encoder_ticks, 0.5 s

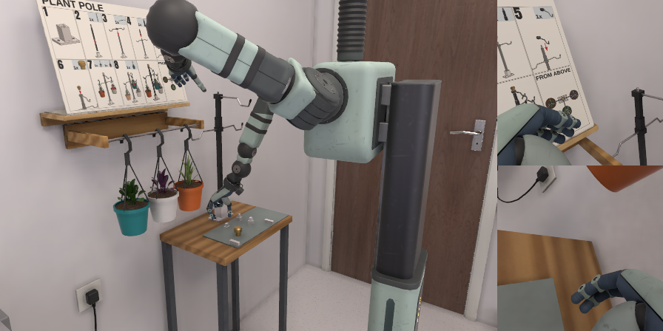R joints 93 -1 11 79 1 16 -29, 541 -114 798, -5 -12 -99, 90 42 -10, 49, tips 13 8 104, 20 70 105, 5 70 105, -8 34 55. L joints 136 54 61 116 21 -10 -18, 495 65 1288, -4 -70 -72, -92 30 -24, 81, tips 13 10 103, 18 -89 104, 3 -89 105, -11 -90 102. Torso joints 839. Base. Camera -215 917 1333, 50 -82 -26, -85 -52 -1
3104,2038,2178,2944,2061,2235,1722,49,13,8,104,20,70,105,5,70,105,-8,34,55,3599,2664,2743,3368,2292,1932,1840,81,13,10,103,18,-89,104,3,-89,105,-11,-90,102,839,0,0,2048

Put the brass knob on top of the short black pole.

3082,2045,2162,3069,2045,2384,1712,36,12,13,104,20,65,105,5,65,105,-8,34,56,3598,2663,2743,3367,2292,1931,1840,81,13,10,103,18,-89,104,3,-89,105,-11,-90,102,839,0,0,2048
